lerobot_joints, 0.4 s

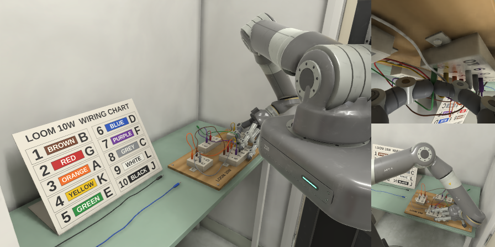R joints 96 78 -39 81 -61 -110 -37, -46 -545 60, 76 -10 -64, 11 99 -2, 0, tips 0 -12 157, 30 107 171, 0 10 159, -30 107 171. Torso joints 849. Base. Camera 464 377 562, -27 -88 -38, -96 29 1
{"j1.pos": 95.9, "j2.pos": 77.7, "j3.pos": -38.5, "j4.pos": 81.0, "j5.pos": -61.0, "j6.pos": -109.9, "j7.pos": -36.7, "grip.pos": 0, "thumb_x.pos": 0.0, "thumb_y.pos": -12.0, "thumb_z.pos": 156.6, "index_x.pos": 30.3, "index_y.pos": 107.5, "index_z.pos": 170.6, "middle_x.pos": 0.0, "middle_y.pos": 9.7, "middle_z.pos": 159.2, "ring_x.pos": -30.3, "ring_y.pos": 107.4, "ring_z.pos": 170.7, "t1.pos": 849.3, "forward.pos": 0.0, "left.pos": 0.0, "turn_left.pos": 0.0}

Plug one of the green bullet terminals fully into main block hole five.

{"j1.pos": 93.9, "j2.pos": 74.4, "j3.pos": -39.0, "j4.pos": 85.8, "j5.pos": -60.8, "j6.pos": -109.6, "j7.pos": -38.0, "grip.pos": 11, "thumb_x.pos": 0.0, "thumb_y.pos": -21.6, "thumb_z.pos": 158.7, "index_x.pos": 30.3, "index_y.pos": 124.5, "index_z.pos": 156.7, "middle_x.pos": 0.0, "middle_y.pos": 19.4, "middle_z.pos": 160.4, "ring_x.pos": -30.3, "ring_y.pos": 124.5, "ring_z.pos": 156.7, "t1.pos": 849.8, "forward.pos": 0.0, "left.pos": 0.0, "turn_left.pos": 0.0}
